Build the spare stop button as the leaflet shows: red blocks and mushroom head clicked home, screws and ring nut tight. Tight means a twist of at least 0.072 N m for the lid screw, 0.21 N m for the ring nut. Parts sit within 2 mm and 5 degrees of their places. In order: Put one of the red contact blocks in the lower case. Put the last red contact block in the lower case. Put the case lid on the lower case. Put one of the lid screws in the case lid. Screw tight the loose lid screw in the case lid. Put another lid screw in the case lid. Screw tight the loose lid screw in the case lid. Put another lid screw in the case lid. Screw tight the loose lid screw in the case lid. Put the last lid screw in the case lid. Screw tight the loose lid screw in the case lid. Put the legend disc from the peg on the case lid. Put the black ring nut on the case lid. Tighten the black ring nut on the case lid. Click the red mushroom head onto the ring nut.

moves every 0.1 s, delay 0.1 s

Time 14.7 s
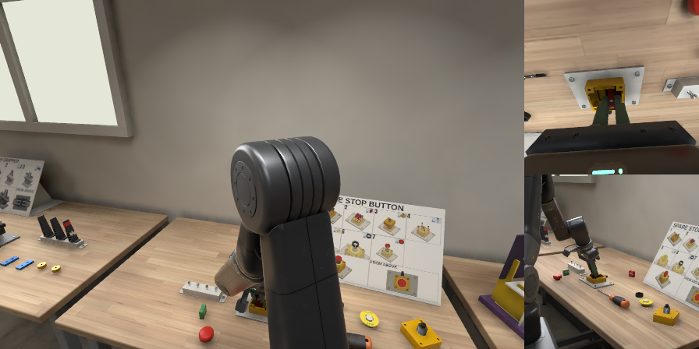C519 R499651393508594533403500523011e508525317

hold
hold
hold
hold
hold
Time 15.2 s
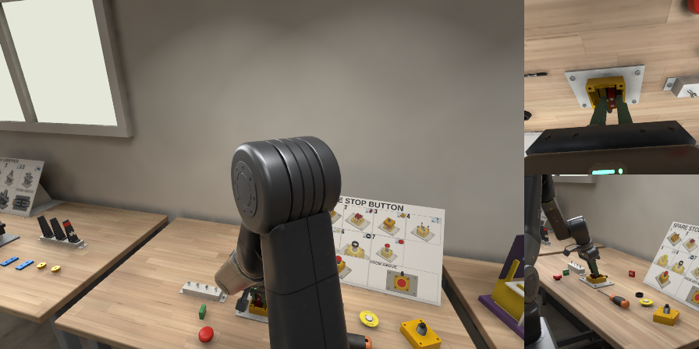C519 R499651393508594533403500523017e508525317

hold
R501490499
R501480501500500500505
R506474511499498500500
R512475523499495500515
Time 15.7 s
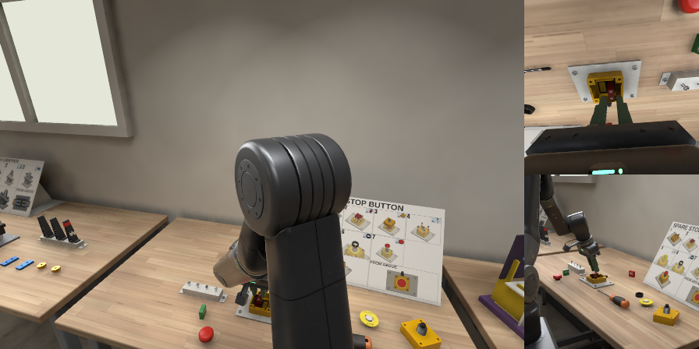C519 R499645394508594533403500522017e510523314

R517485537499492500500
R521496547499490500509
R524501551500490500500
R524501551500490500508
R522504547500490500500
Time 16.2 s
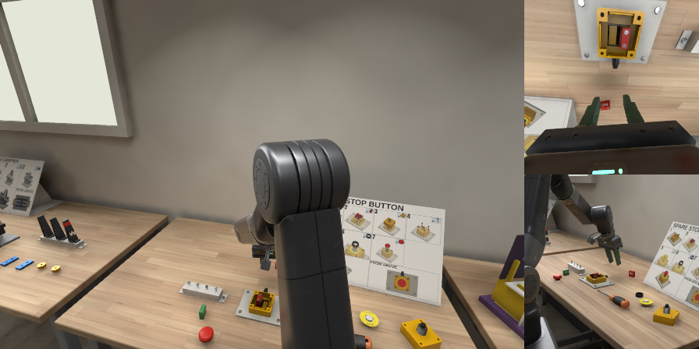C519 R509640417502595532400500506049e514527324

R519508542501491500500
R512512527501494500500
R505515512
R502510503
hold
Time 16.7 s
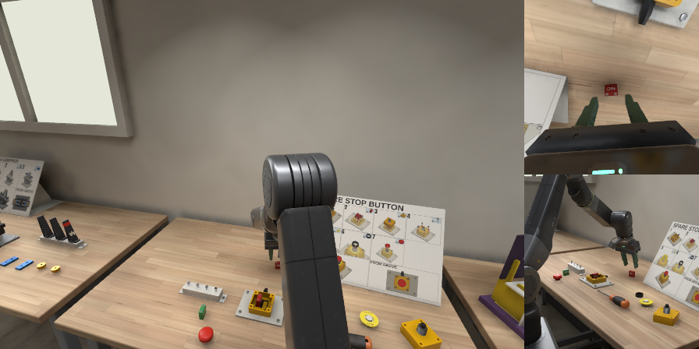C519 R515646434498595532400500495049e516535340

R500499499
hold
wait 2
R500499498
R500498497
hold
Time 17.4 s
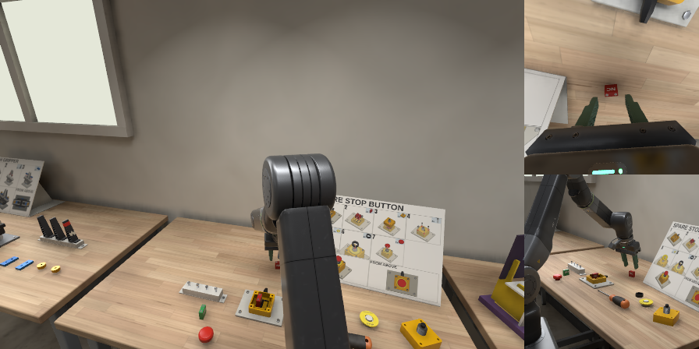C519 R515647434498595532400500495049e515536340

hold
hold
R501507501
R501514503500500500491
R500516503
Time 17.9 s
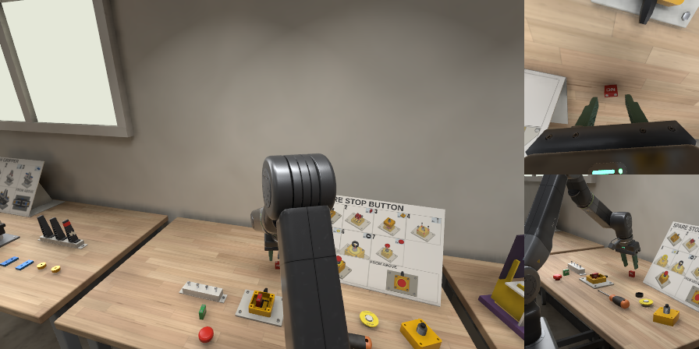C519 R515648434498595532400500495049e515536341

R500514502
R500508500
R501502499
hold
R501499499500500500460
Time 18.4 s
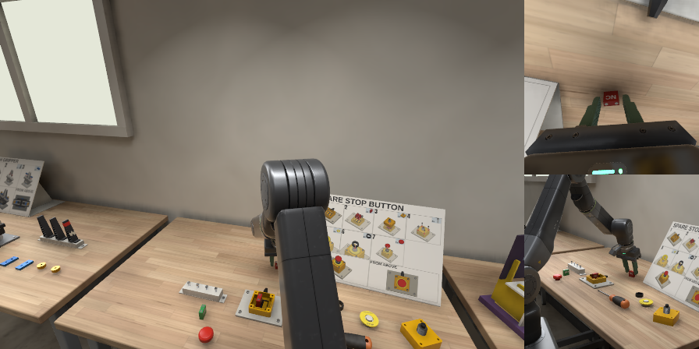C519 R515654435498595532400500495040e515539345

hold
R500499499
hold
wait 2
R500489499
R500479497500498500500
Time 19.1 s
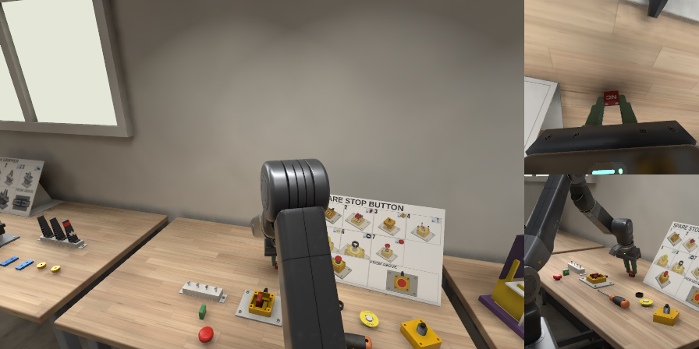C519 R515654435498595532400500495027e515539345

R497472485499489499500
R492471472498478498500
R488479458498466497500
R485490448499458497500
R484494444500455498500
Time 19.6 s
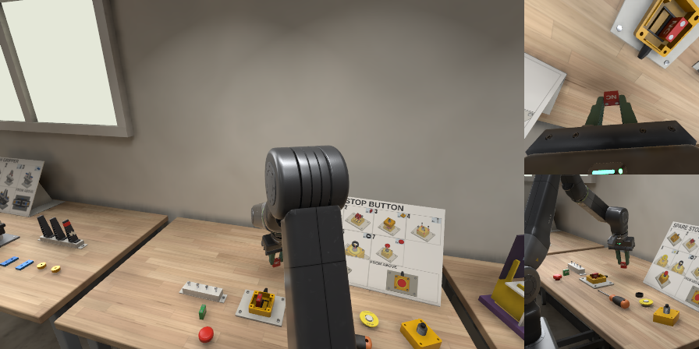C519 R511641421489595528411503455027e517531332

R484494444501454499500
R484495447503456500500
R486498452504461501500
R491507467502473501500
R496514483501486501500
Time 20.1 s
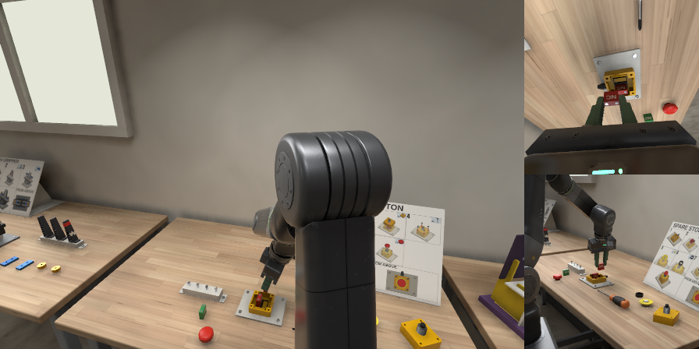C519 R504639394472594518469509405027e520522314

R499511494
hold
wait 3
R500500500
hold
R500500500
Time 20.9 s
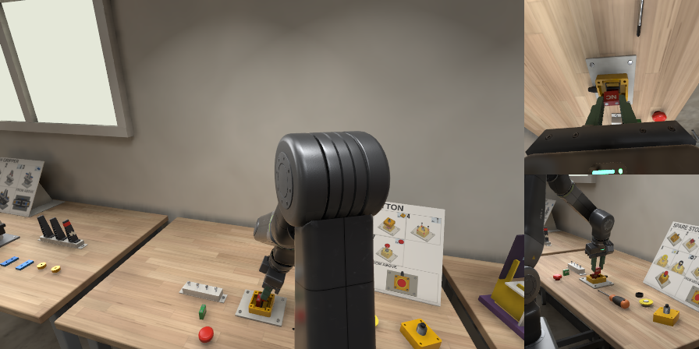C519 R503643391470594516476509403027e520523315

hold
R501500499
hold
R501501499
R500505499
R500511499
R500512499
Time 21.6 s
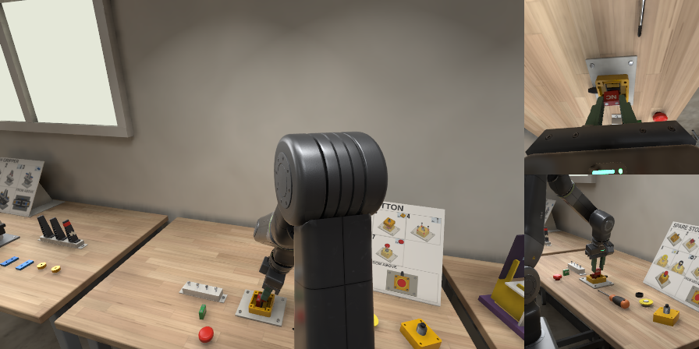C519 R503645391470594516476509403027e520523316

R500510500
R500507499
R501505499
R500502498499500500500
R500501497498500500500
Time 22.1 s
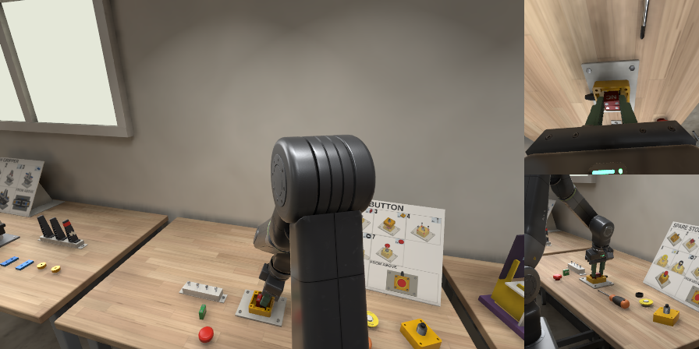C519 R503650391470594515476508403027e519525320

R500500498497500501500
R500501499496500501500
R501502499496500501500
R501504500496500501500
R501507500497500501500
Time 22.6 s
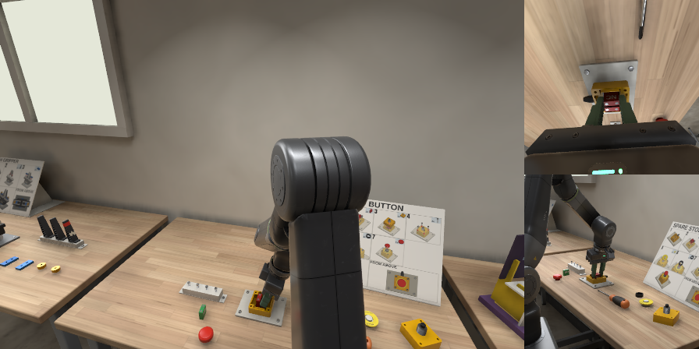C519 R503651391469595510476502403027e519526323

R501509500
R501509499
hold
R501506499
R501503499
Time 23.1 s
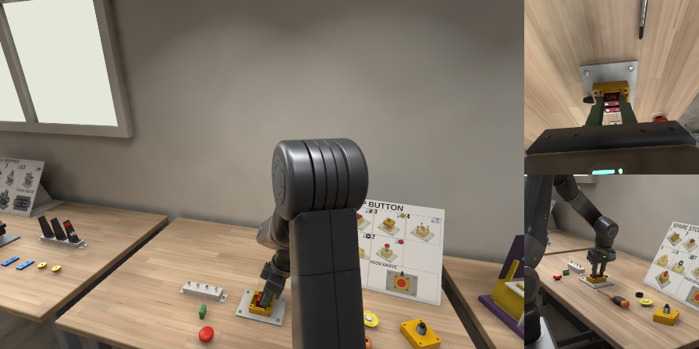C519 R503651392468594508476500403027e519526325

R501500499
R501497499
hold
hold
R501497499500500499510
R501497499500500499506
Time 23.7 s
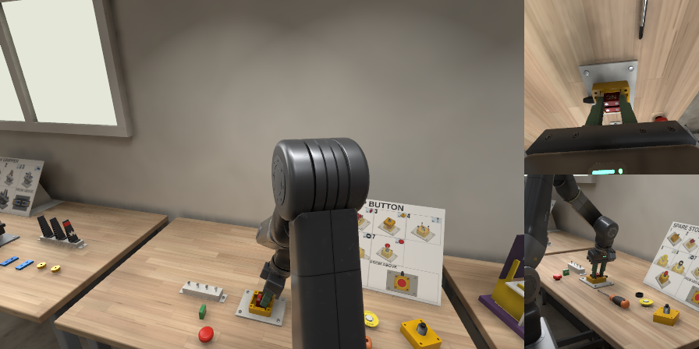C519 R503651391468594508476500403027e519526324

hold
hold
hold
hold
hold
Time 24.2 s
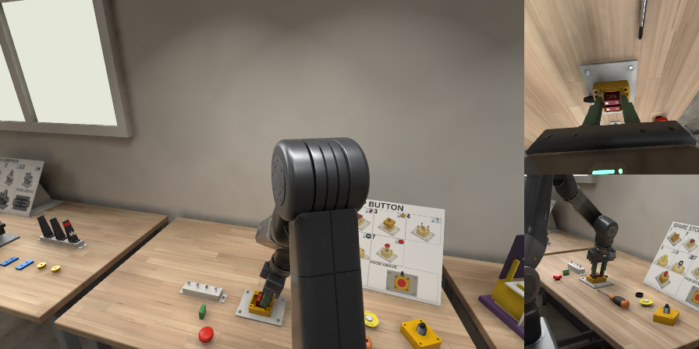C519 R503650391469595508476500403033e519526323

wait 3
R500489499
R503478499500499500505
R516474495501498498500
R531475492501496495512
R546484488501494491500
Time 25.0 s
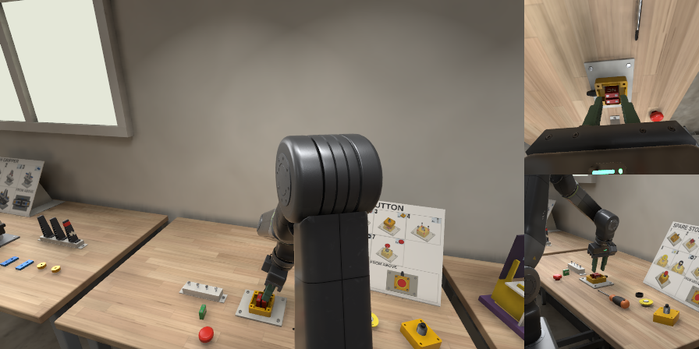C519 R506643391470595508477501403033e521523317

R556495486501493489520
R560500485501493489500
R561500485501493489507
R562500484501492488500
R562500485501492487508
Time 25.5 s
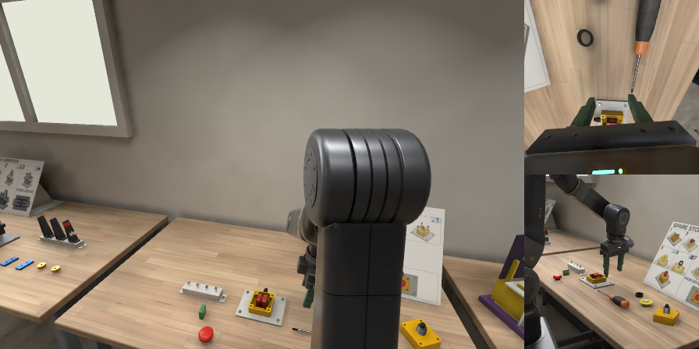C519 R535639384487599508491506401060e528521310

R561500485500492488500
R561500485499492488507
R561500485499492488500
R561500484499492488508
R561499484499492488500
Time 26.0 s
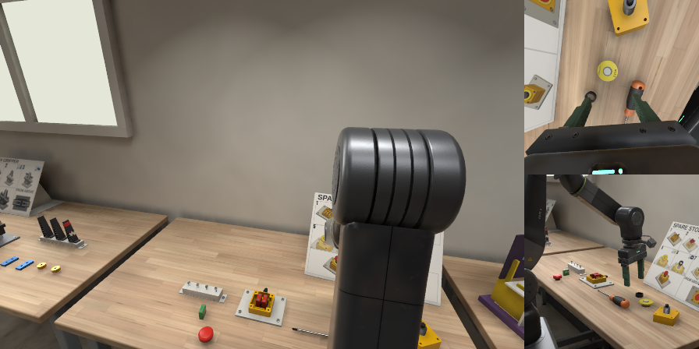C519 R569638377507599508508507401075e534521309

R561500485498493487506
R558502486498493488500
R552505488498493490500
R535512492499496493500
R517517497500498496500
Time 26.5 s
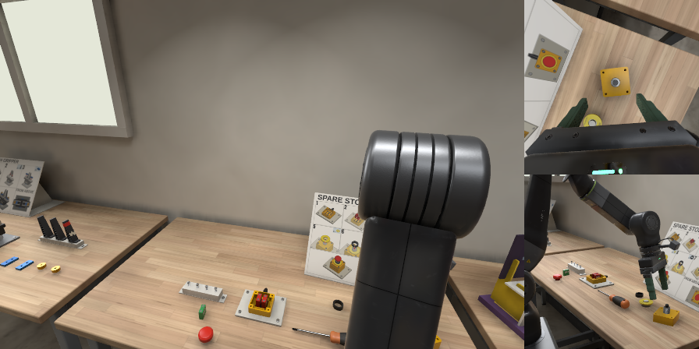C519 R601639370526596507523501403089e543522312

R506512499
R501504499500500499500
hold
hold
hold
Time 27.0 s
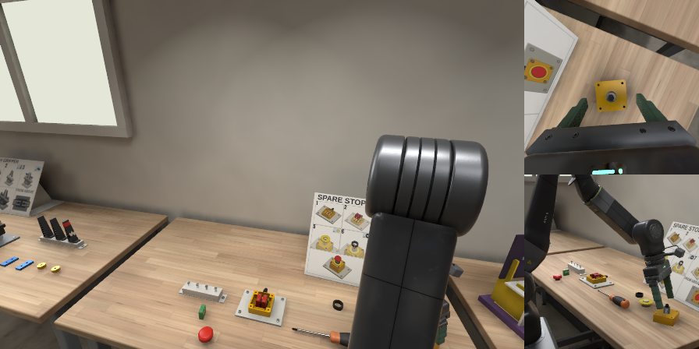C519 R606644369529595507524500403089e546524315

hold
R501508500
R502516501500500500496
R502519501
R502519500500500500491
R502518500
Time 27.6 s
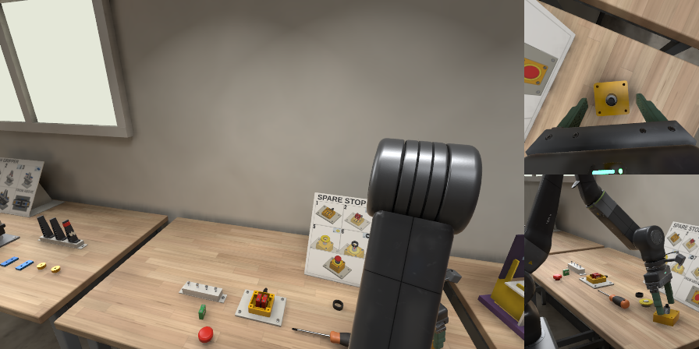C519 R607650369529595507524500403089e548526320

R502515500
R501508500
hold
hold
R499499499501500500460
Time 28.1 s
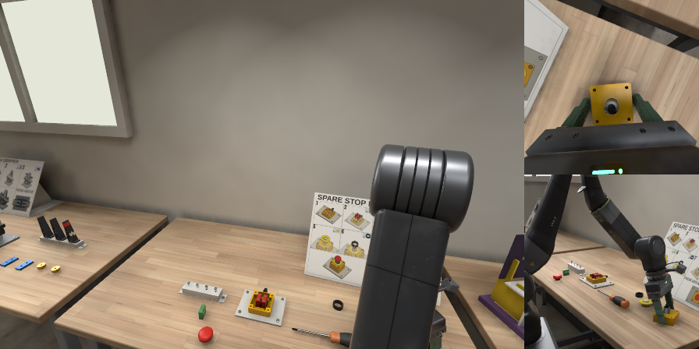C519 R608657370529595507525500403080e551529324

R499500499500500500460
R500500499500500500460
R500499500
R500499499500500500460
R499499499500500500490
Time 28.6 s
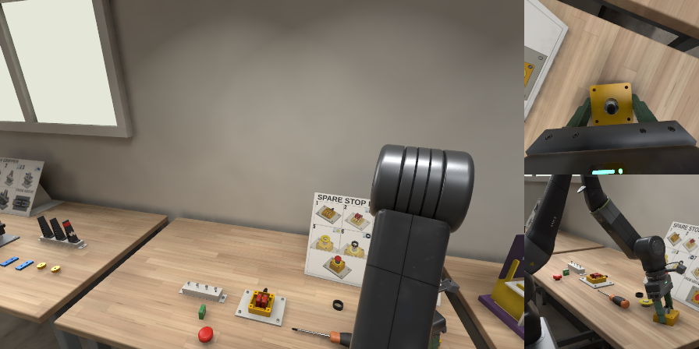C519 R608657370529595507525500403067e551529324

R499499499500500500490
R499499500500500499490
R500499500
hold
hold
hold
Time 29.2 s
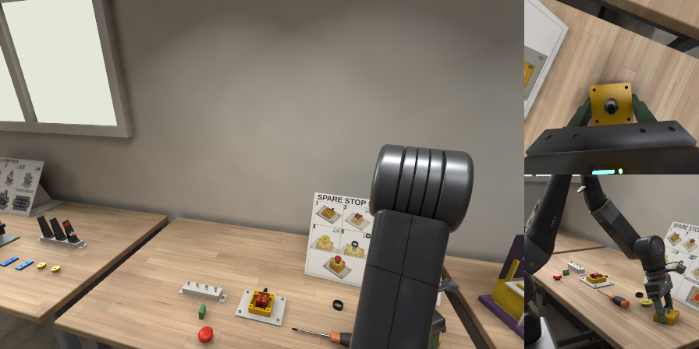C519 R608657370529595507524500403067e551529324

hold
hold
R499499499
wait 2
R499488499
R496476500
R481472503500495501500
R465475507499490502500
R451484511499486502500
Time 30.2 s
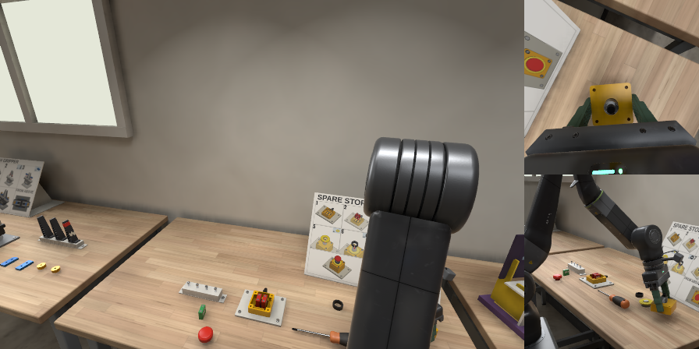C519 R602647371528595509530500405067e546525318

R442493513499483502500
R439497514499482502500
R438498514500482502500
R438498514500481502500
R438498514500481502500
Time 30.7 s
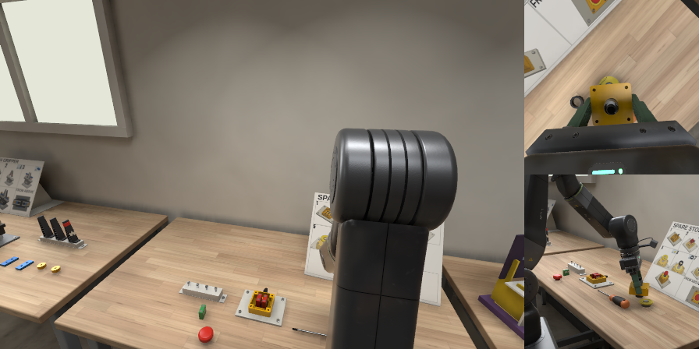C519 R567644379522596516562499421067e531521310

R438498514500482501500
R438498514500482501500
R438498514501482501500
R439498514501482501500
R439497514501481501500
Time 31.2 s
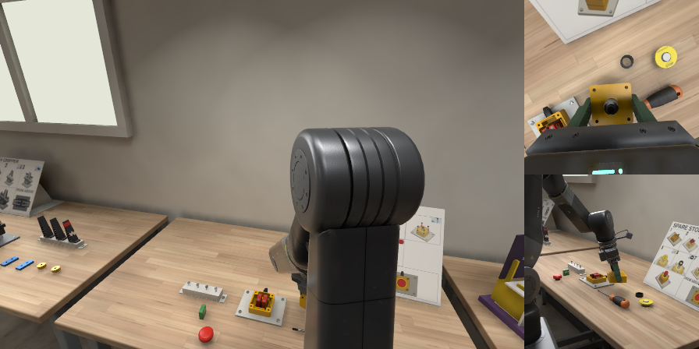C519 R536643385516596522583499444067e524520308

R439497514502481500500
R440498514502482500500
R445500513502484500500
R462506509502489500500
R479511505501494500500
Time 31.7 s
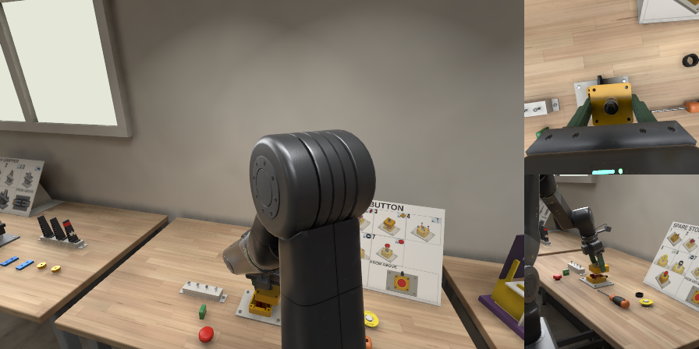C519 R504642392509595529596499473067e514522310

R491509502500497501500
hold
hold
hold
hold
hold
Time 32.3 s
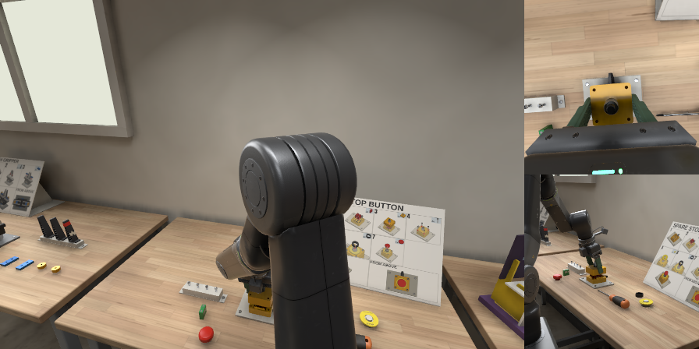C519 R501645393507595529597500477067e511523313

hold
R502499500
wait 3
R501505499
R500510499
R500509499
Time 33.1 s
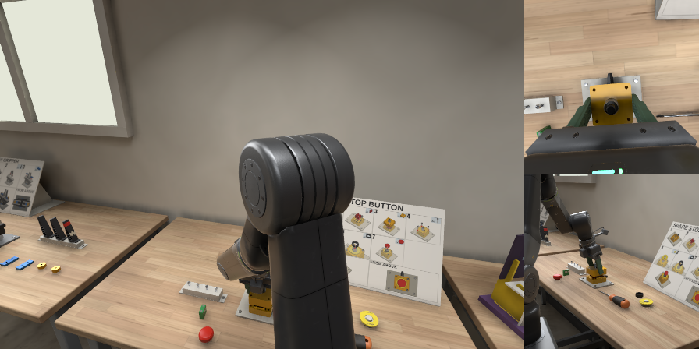C519 R501647393507595529597500477067e511523314

R501506499
R501504499
R501503499501500500500
R501502499
hold
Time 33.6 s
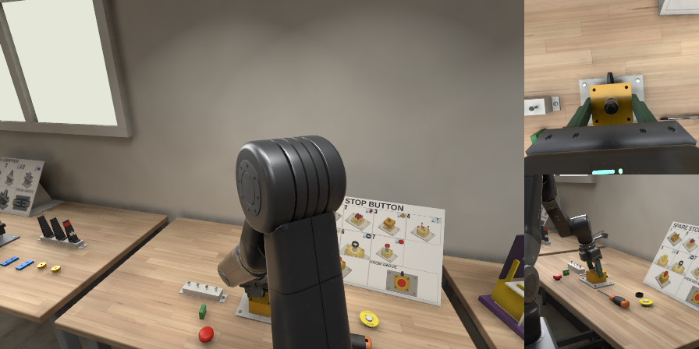C519 R501650393507595530597500477067e510524317

hold
R501502499500500500512
hold
hold
hold
hold
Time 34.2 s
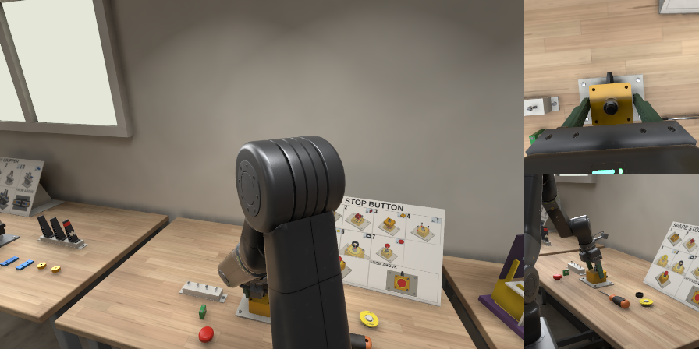C519 R501651393507595529597500477079e510525317

hold
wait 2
R500490500
R500480500
R500472499
R498467499499500500487
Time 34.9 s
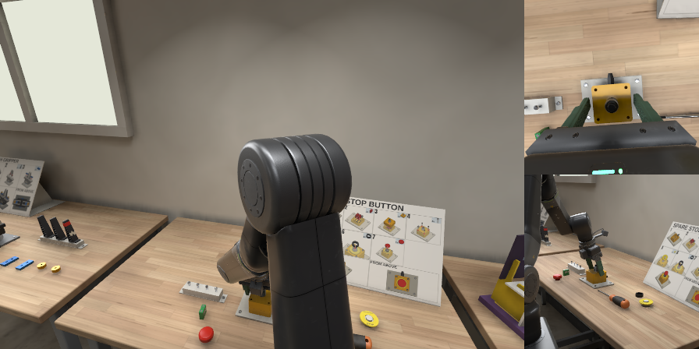C519 R501646393507595530597500477079e511523314

R485465503496501501500
R471468506493502502467
R458480510490503503500
R450494511488504504476
R447504512488504504500
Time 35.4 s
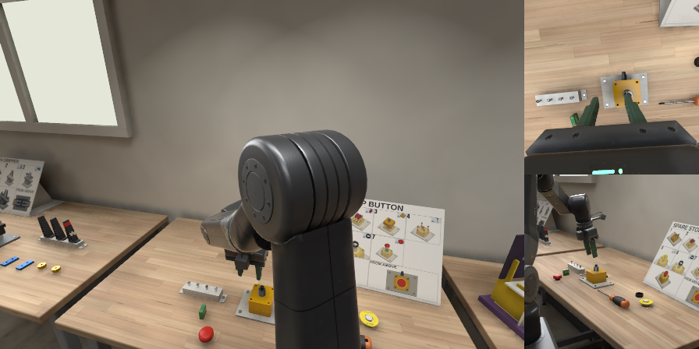C519 R489630395505598520597500474046e510522310

R450510511489504504492
R462522508491503503500
R475533506493502502500
R488531503
R496523500499501501500
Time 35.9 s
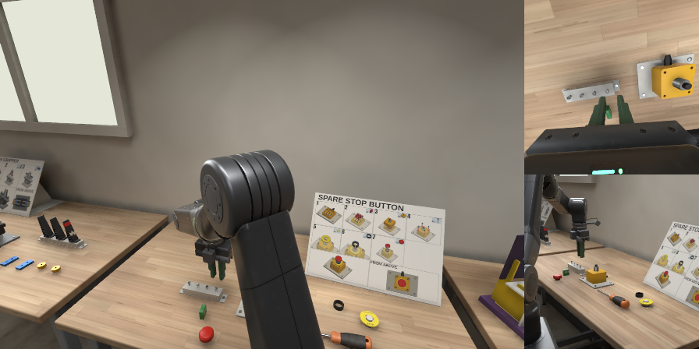C519 R465639400501600501595499468020e496533327

R500512498
hold
hold
hold
R500503500
R500508500501500500496
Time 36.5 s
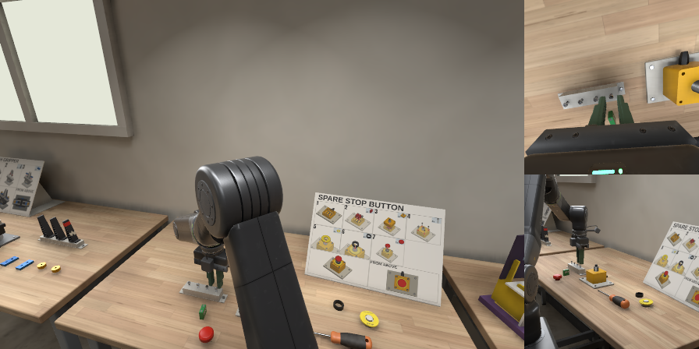C519 R464646400500600500595500467020e494535330

R500509499
R500507499
R501504499
hold
hold
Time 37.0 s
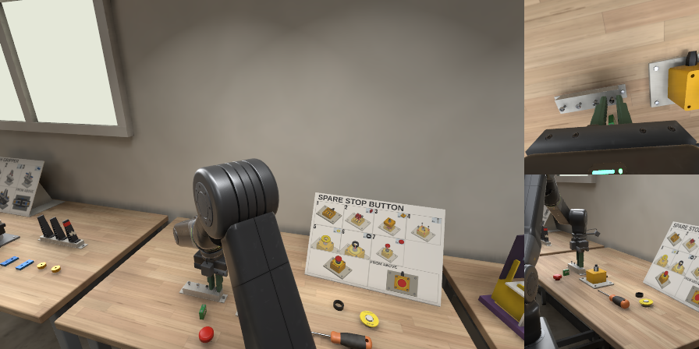C519 R464650400500600500595500467016e492536331

R501499499500500500484
hold
hold
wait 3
R500492500
R500483500
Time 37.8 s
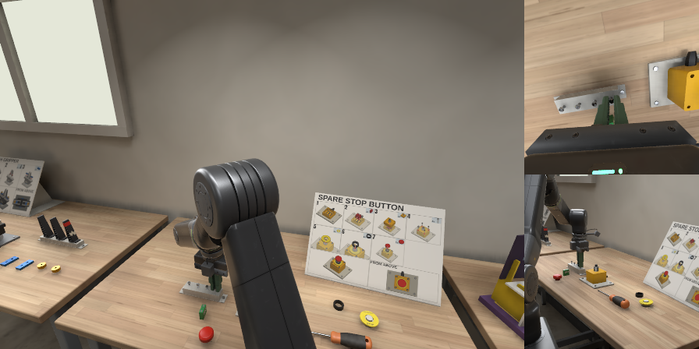C519 R464650400500600500595500467008e492536331

R501477499
R504475499500498501500
R516475498500493500500
R530477497500487500500
R542484497500481500500
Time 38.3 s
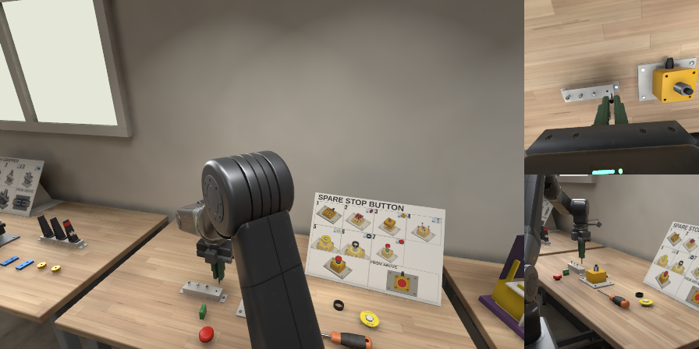C519 R469637400500600500597500475008e497532326

R549492498500478500500
R549496497500478500500
R544497497500481499500
R531502498500486499500
R517508499500492500500
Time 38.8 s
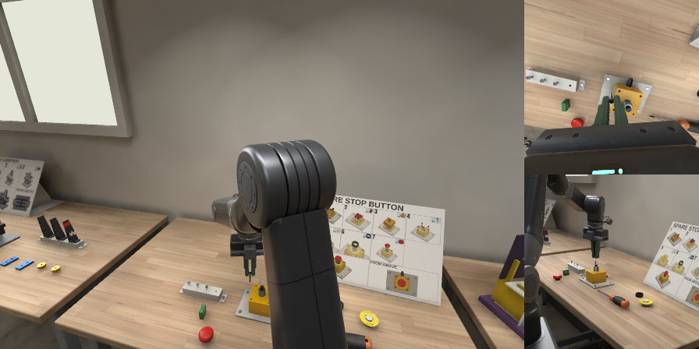C519 R493634400500600500599500513008e509527322

R508507499
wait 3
R500499499
hold
hold
R500499499
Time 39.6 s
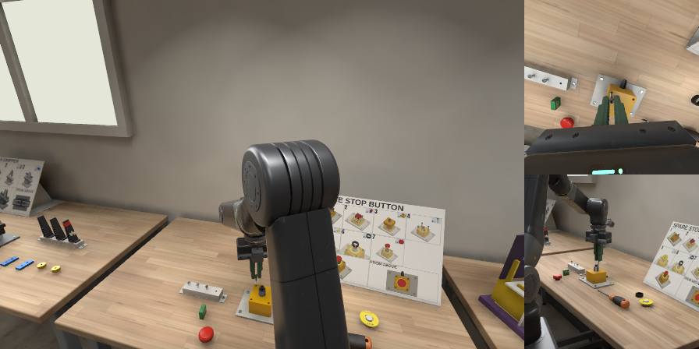C519 R496636400500600500599500517008e510527323

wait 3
R501502498
R501506498
R501508499
R500510499
R500513499
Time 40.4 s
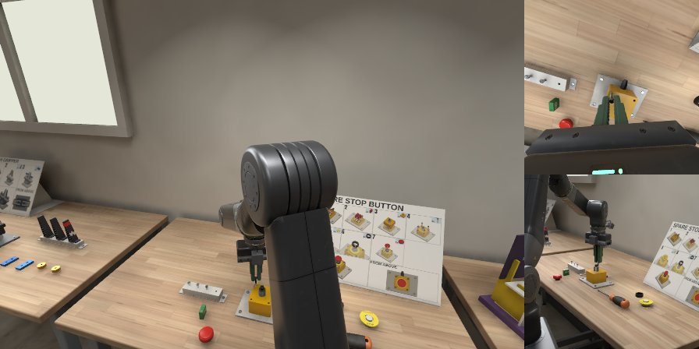C519 R496639400500600500599500517008e510528325

R501515499
R501512499
R501506499
R500502499
R500501499
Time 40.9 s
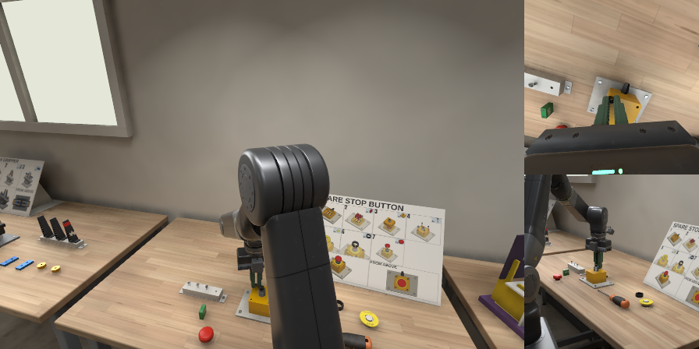C519 R496645400500600500599500517008e508529327

hold
hold
R500501499500524500500
R500501499500549500500
R500501499500558500500
R500501499500559500500
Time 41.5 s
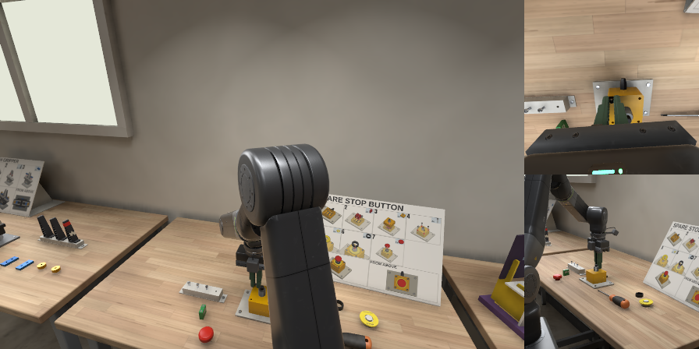C519 R496645400500600500595500470008e508529327

R500501499500559500500
R500501499500559500500
R500501499500559500500
R500501499500559501500
R500501499500559501500
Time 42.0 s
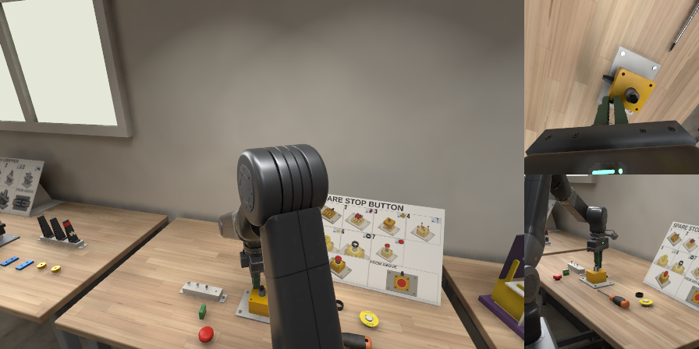C519 R496645400501600500514500401008e508529327

R500501499500559500500
R500500499500559500500
R500500499500559501500
R500500499500559501500
R500500499500558501500
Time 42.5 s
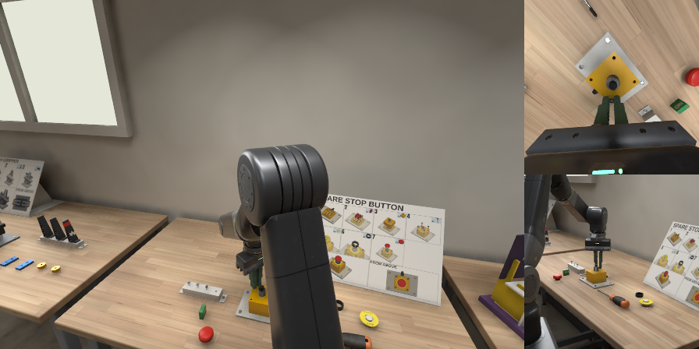C519 R496645400500600500417500445008e508529327

R500500499500558500500
R500500499500558500500
R500500499500558501500
R500500499500558501500
R500500499500558501500
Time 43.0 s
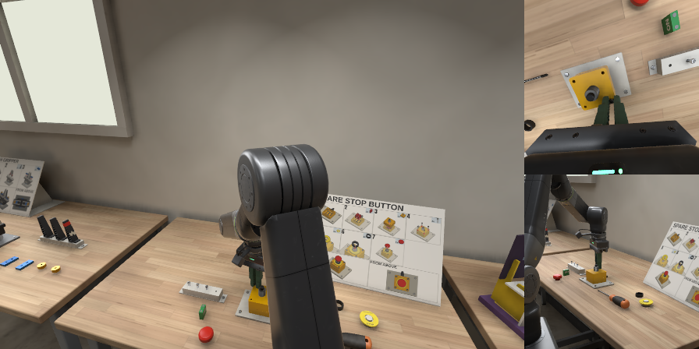C519 R496645400500600500414500551008e508529328

R500500499500559500500
R500500499500559500500
R500500499501558500500
R500500499501558500500
R500500499500558501500
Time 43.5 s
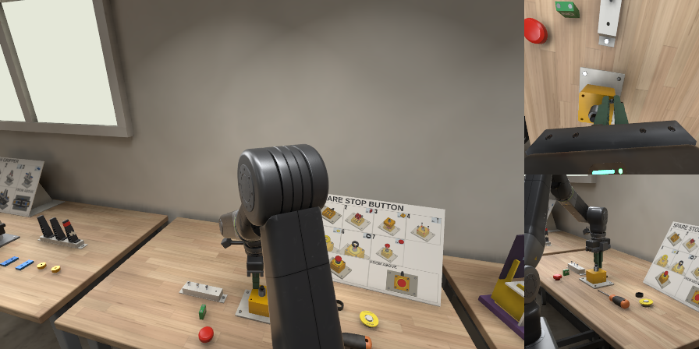C519 R496645400500600500509500600008e508529328

R500500499500558501500
R500500499500554500510
R500500499500533500506
R500500499500511500500
hold
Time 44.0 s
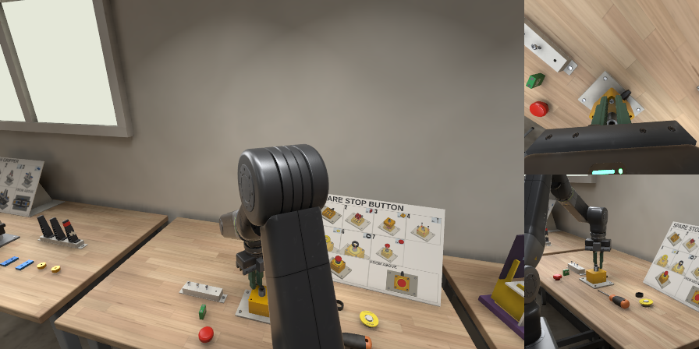C519 R496645400500600500581500558018e508529328

hold
hold
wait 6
R501498499500476500500
R501497499500451500500
R501497499501442500500
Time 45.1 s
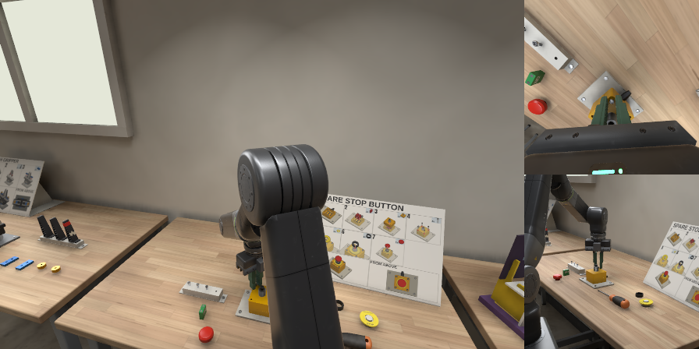C519 R496645400500600500572500570014e508529328

R501498499500442501500
R501499498500442500500
R501500499500441500500
R500499499500441500500
R501499499500442500500
